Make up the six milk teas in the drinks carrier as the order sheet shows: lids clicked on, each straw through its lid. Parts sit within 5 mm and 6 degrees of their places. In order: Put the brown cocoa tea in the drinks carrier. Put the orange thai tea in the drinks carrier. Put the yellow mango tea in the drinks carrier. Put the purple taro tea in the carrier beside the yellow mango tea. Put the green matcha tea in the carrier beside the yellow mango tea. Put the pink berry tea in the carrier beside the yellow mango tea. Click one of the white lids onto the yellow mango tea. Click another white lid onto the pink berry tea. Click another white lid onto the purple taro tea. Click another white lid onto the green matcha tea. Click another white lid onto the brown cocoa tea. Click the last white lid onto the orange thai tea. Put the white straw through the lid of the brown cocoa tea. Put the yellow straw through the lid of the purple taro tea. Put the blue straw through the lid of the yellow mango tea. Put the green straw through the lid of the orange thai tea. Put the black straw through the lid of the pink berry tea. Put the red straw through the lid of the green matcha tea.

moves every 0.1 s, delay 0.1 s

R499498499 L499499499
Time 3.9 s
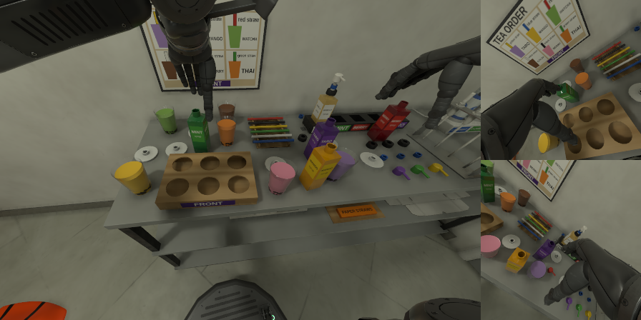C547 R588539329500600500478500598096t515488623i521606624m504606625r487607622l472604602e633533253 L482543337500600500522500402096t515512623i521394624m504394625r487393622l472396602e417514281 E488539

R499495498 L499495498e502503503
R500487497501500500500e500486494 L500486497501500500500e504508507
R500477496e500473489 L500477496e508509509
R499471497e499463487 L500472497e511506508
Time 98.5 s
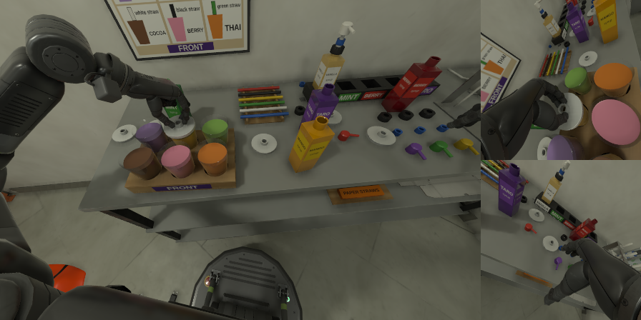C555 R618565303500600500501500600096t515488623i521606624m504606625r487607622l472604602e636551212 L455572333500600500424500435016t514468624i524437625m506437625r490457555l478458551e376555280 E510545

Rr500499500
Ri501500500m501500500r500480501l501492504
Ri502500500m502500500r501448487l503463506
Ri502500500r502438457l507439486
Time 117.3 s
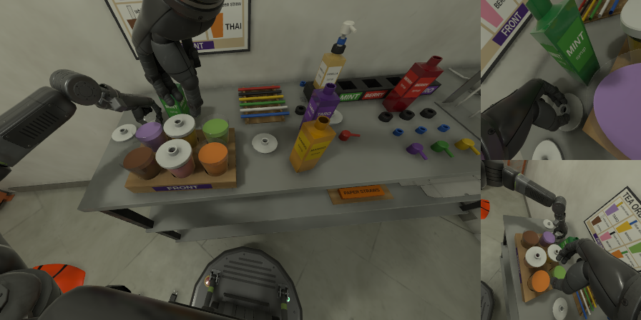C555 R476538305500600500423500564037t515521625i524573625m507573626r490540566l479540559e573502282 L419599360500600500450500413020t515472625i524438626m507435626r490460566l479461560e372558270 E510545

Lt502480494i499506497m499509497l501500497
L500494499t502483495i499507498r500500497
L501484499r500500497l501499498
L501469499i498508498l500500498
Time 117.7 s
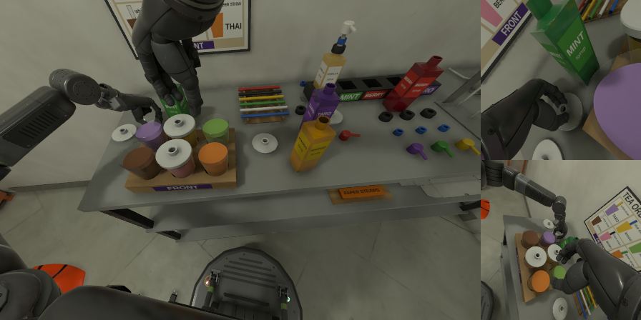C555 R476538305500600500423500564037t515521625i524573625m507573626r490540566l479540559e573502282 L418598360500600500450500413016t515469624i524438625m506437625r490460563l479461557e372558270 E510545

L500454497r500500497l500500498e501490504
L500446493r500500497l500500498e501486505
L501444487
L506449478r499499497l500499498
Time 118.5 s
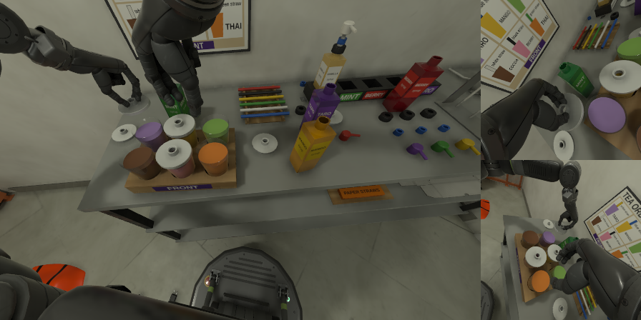C555 R476538305500600500423500564037t515521625i524573625m507573626r490540566l479540559e574502282 L423564346500600500450500413016t515469624i523438625m506437625r490459557l478459552e371550269 E510545

L527498462
L519508472t501484495r500498499l500500499
L509517485
R501499499 L504517495
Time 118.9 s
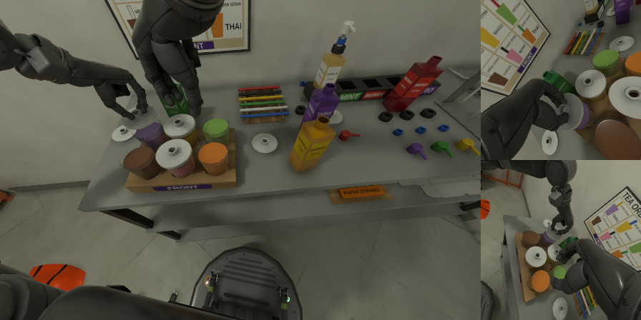C555 R476538306500600500423500564037t515521625i524573625m507573626r490540566l479540559e573502282 L432563333500600500451500413016t515469624i523438625m506437625r490458556l478458551e368549264 E510545

hold
hold
L501498499
hold
L500499499
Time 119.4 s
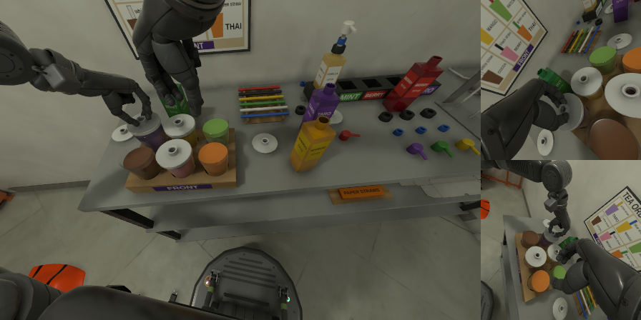C555 R477538306500600500423500564037t515521625i524573625m507573626r490540566l479540559e574502282 L433568332500600500450500413016t515469624i523438625m506437625r490457556l478458551e368549262 E510545

L500502499
L501506499
L501509498
L501509498
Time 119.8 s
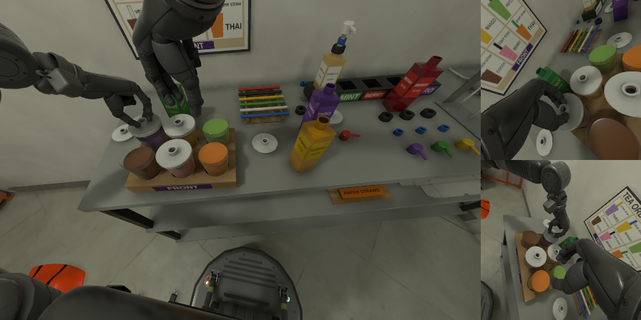C555 R477538306500600500423500564037t515521625i524573625m507573626r490540566l479540559e574502282 L433570332500600500450500413016t515469624i523438625m506437625r490457556l478458551e367548261 E510545

L500509498
L500509499
L500513499
L500516499
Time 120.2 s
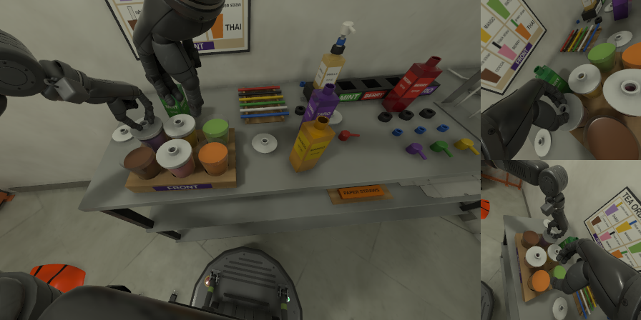C555 R476538306500600500423500564037t515521625i524573625m507573626r490540566l479540559e573502282 L432572333501600501450501413016t515469624i523438625m506437625r490457556l478458551e367548260 E510545

hold
hold
hold
hold
L501509499
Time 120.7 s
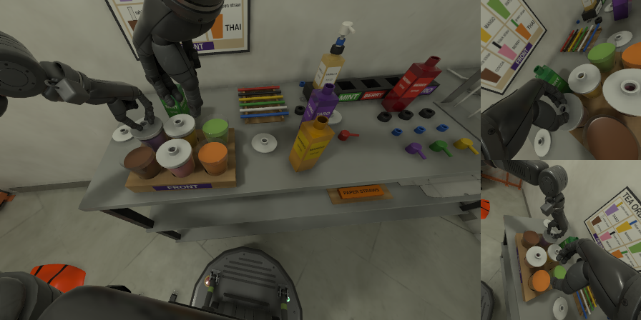C555 R476538306500600500423500564037t515521625i524573625m507573626r490540566l479540559e573503283 L432572333501600501451501413016t515469624i523438625m506437625r490457556l478458551e366548260 E510545

L501503499
L501497499
L500492499
L501492499
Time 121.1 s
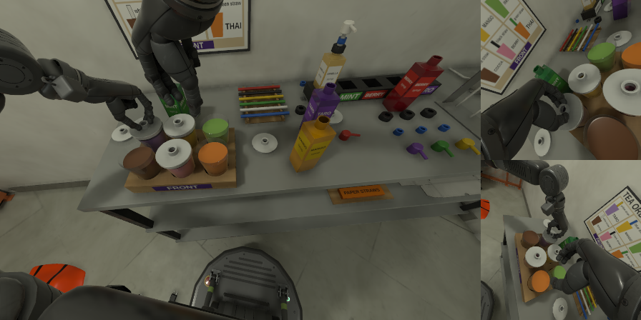C555 R476538306500600500423500564037t515521625i524573625m507573626r490540566l479540559e573502282 L432572332501600500450500413016t515469624i523438625m506437625r490457556l478458551e367548259 E510545

L501493498
hold
hold
hold
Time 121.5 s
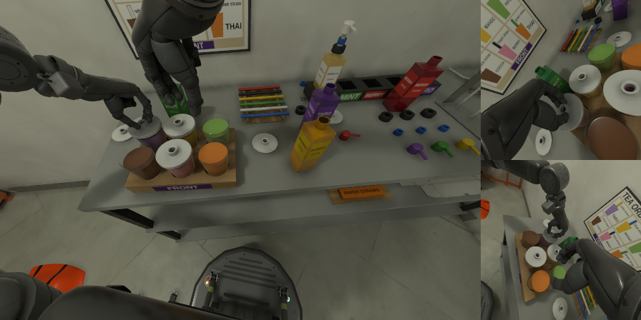C555 R477537305500600500423500564037t515521625i524573625m507573626r490540566l479540559e574502282 L432570331500600500450500413016t515469624i523438626m506437625r490457556l478458551e367548260 E510545

hold
hold
L501499499
L501502499
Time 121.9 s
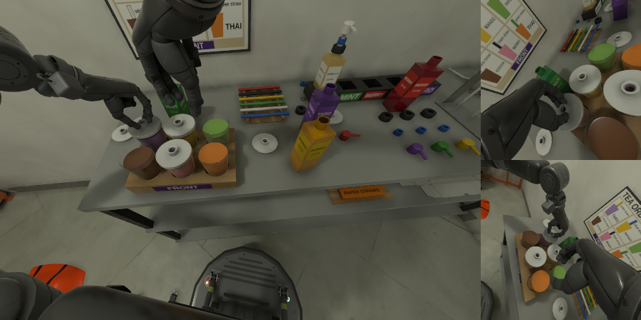C555 R477538305500600500423500564037t515521625i524573625m507573626r490540566l479540559e574502282 L432570332500600500450500413016t515469624i523438626m506437625r490457556l478458551e367548260 E510545

L501503498
L501503498
hold
hold
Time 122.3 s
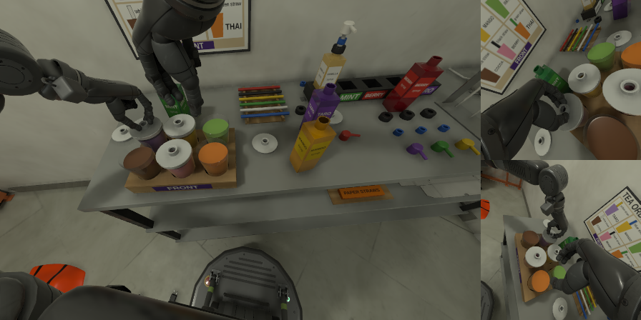C555 R477538305500600500423500564037t515521625i524573625m507573626r490540566l479540559e574502282 L432572331500600500450500413016t515469624i523438626m506437625r490457556l478458551e367548259 E510545

hold
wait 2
R504503502500503500500 Lt501492498i500504499m500504499
R509508505500507500500 Lt500499500i500501500m500501500
R514514509500513500500 Lt500501500i500499500m500499500
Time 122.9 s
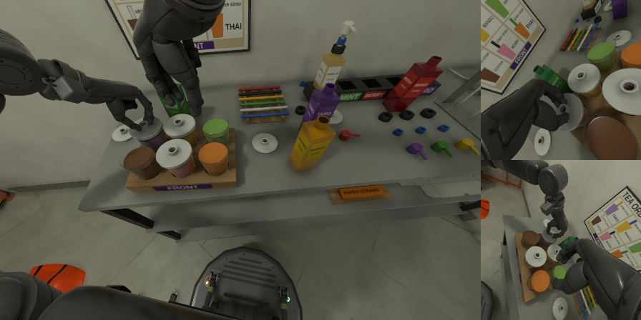C555 R477538306500600500424500565037t515521625i524573625m507573626r490540566l479540559e574502282 L432572332500600500450500413016t515469624i523438625m506437625r490457556l478458551e367548259 E510545

R518518512500516500500 Lt500501500i499498500m500498500
R520520514500518500500 Lt500502500i500497500m500497500
R520520515500519500500 L501499499t500502500i500497500m500497500
R520520514501519500500 L501491499t500509500i500491500m500492500r500502504l501501503
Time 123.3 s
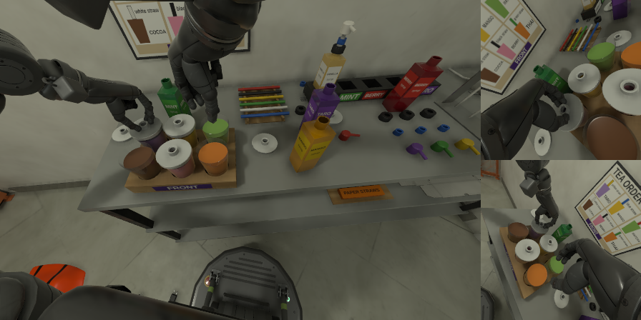C555 R482544310500600500437500578037t515521625i524573625m507573626r490540566l479540559e577503281 L432572332500600500450500413020t515471624i523437626m506435625r490457556l478458551e367548259 E510545

R520520514501519500500e504496496 L499481499t500510500r500501503
R520520514500519500500 L491476501t500506500r500502507l501502506
R520520514500519500500 L481478504t500501500r500501504
R520521514500520500500 L467483506r500500504l500500503
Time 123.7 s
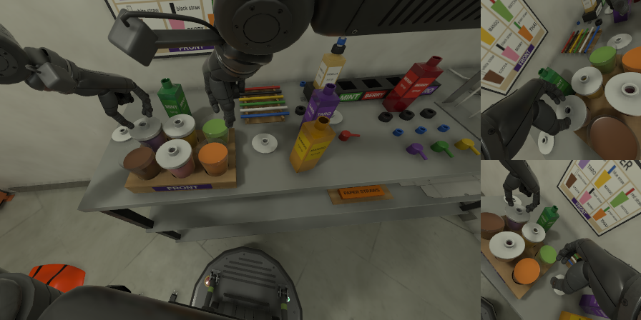C555 R491554317500600500463500593037t515521625i524573625m507573626r490540566l479540559e579502280 L431566332500600500450500413038t515480624i523428626m506427625r490458560l479460554e367548261 E510545

R520521514500519500500 L459486506r500500502l500500502
R520520514500519500500 L462490504r500500502l500500502
R520520514500519499500 L473493502
R520520514501519499500e493502504 L487496501r500501501
